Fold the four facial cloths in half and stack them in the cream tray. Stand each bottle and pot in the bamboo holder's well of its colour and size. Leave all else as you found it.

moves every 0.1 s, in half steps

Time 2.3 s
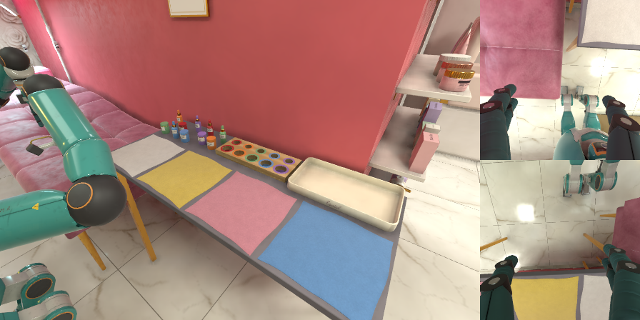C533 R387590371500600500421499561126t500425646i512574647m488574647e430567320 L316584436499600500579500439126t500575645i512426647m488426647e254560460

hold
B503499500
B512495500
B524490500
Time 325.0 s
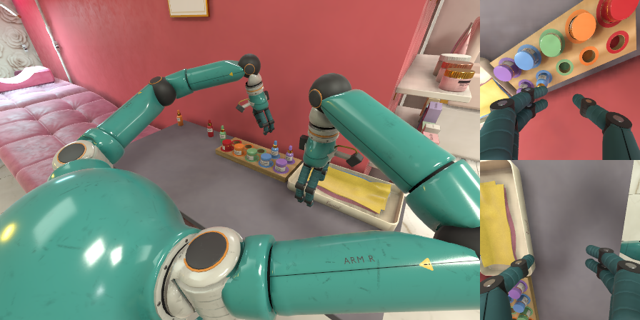C533 R539588351506600507438509422079t500451646i512547646m488547647e562556282 L515590441525596510462500593038t500529645i512473646m488473647e428552432

L445500541
L445500541
L447500540e451494516
L448500538e452496514
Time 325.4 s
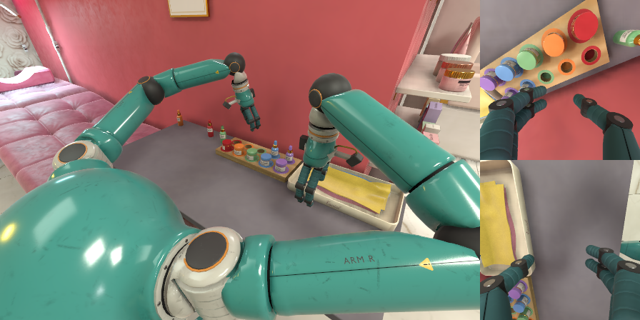C533 R539588351506600507438509422079t500451646i512547646m488547647e562556282 L503590450525596509462501593040t500529645i512472646m488472647e417552437

L445500539
L445500541
L446500542
L447500540
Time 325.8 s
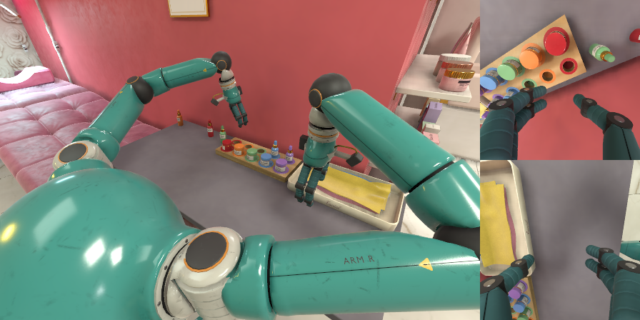C533 R539588351506600507438509422079t500451646i512547646m488547647e562556282 L492590459525596509462501593040t500529645i512472646m488472647e406553440

L445500539
L445500539
L445504539
L450512539
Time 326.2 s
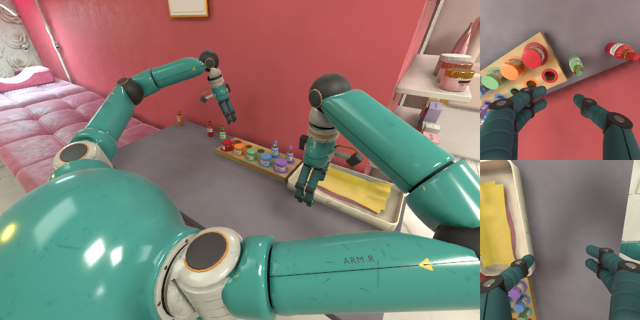C533 R539588351506600507438509422079t500451646i512547646m488547647e562556282 L480591467525596509462501593040t500529645i512472646m488472647e396554441

L459528532
L471546522
L484554512
L494552504
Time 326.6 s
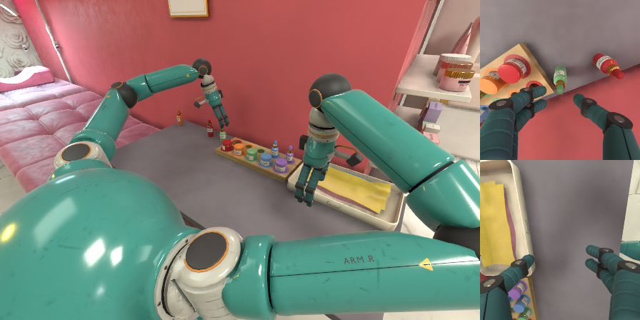C533 R539588351506600507438509422079t500451646i512547646m488547647e562556282 L473599472525596509462501593040t500529645i512472646m488472647e390558443

L500548500
L500542500
L500538500e499504502
L500530500e497504501
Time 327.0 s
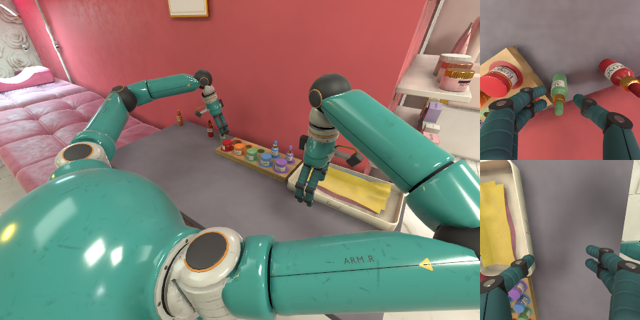C533 R539588351506600507438509422079t500451646i512547646m488547647e562556282 L473609472524597509462501593040t500529645i512472646m488472647e389561443

L500522500
L500516500
L500510500
hold
